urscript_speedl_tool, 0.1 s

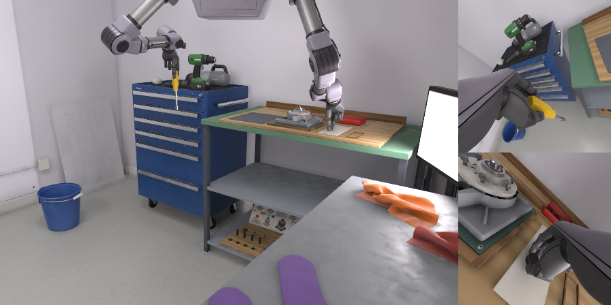R 481 371 1679, 0 100 0, 44 0 90, 19, tips 15 29 124, 22 63 125, 5 63 125, -11 40 59, -27 38 54. L -272 156 1867, 0 100 0, -4 0 -100, 20, tips 16 -28 124, 22 -64 125, 5 -62 125, -12 -43 56, -28 -40 50. Base. Camera 1243, 0 29 96, 100 -1 0

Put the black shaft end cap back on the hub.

speedl(in_tool([0.001, 0.000, -0.095, 0.00, 0.00, 0.00]), a=5) # right
rq_move(242) # right
set_thumb([0.000, 0.000, 0.000]) # right
set_index([0.000, 0.000, 0.000]) # right
set_middle([0.000, 0.000, 0.000]) # right
set_ring([0.000, 0.000, 0.000]) # right
set_little([0.000, 0.000, 0.000]) # right
speedl(in_tool([0.000, 0.000, 0.000, 0.00, 0.00, 0.00]), a=5) # left
rq_move(240) # left
set_thumb([0.000, 0.000, 0.000]) # left
set_index([0.000, 0.000, 0.000]) # left
set_middle([0.000, 0.000, 0.000]) # left
set_ring([0.000, 0.000, 0.000]) # left
set_little([0.000, 0.000, 0.000]) # left
set_base([0.000, 0.000, 0.00])
